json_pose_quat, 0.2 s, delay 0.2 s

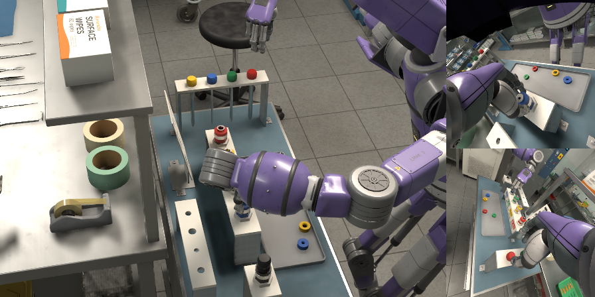R 375 -288 274, 0 -1 -100, 56 83 0, 40, tips 15 19 124, 24 74 125, 6 74 126, -9 41 66. L 520 150 154, 0 -1 -100, 57 82 -1, 26, tips 16 -25 124, 24 -65 125, 6 -66 125, -10 -43 56. Base. Camera 773 1155 1268, -15 -72 -68, -98 19 1
{"right": {"position": [0.375, -0.288, 0.274], "rotation": [0.004, 0.293, 0.956, -0.003], "gripper": 0.040, "thumb": [0.015, 0.019, 0.124], "index": [0.024, 0.074, 0.125], "middle": [0.006, 0.074, 0.126], "ring": [-0.009, 0.041, 0.066]}, "left": {"position": [0.520, 0.150, 0.154], "rotation": [0.001, 0.297, 0.955, -0.006], "gripper": 0.026, "thumb": [0.016, -0.025, 0.124], "index": [0.024, -0.065, 0.125], "middle": [0.006, -0.066, 0.125], "ring": [-0.010, -0.043, 0.056]}, "base": [0.000, 0.000, 0.000]}

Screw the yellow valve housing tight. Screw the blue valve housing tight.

{"right": {"rotation": [0.003, 0.293, 0.956, -0.003]}, "left": {"rotation": [0.001, 0.379, 0.925, -0.002], "gripper": 0.011, "thumb": [0.016, -0.036, 0.122], "index": [0.023, -0.059, 0.123], "middle": [0.006, -0.061, 0.123]}}
